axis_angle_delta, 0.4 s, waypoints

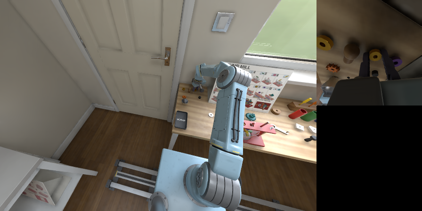R 708 51 17, 0 0 -100, 59 -81 0, 26. Base. Camera 12 201 659, 58 14 -80, 23 -97 0

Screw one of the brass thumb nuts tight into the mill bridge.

position: -2.5 -0.2 2.7; rotation: 0.00 -0.01 1.00 5.4; gripper: 0.0
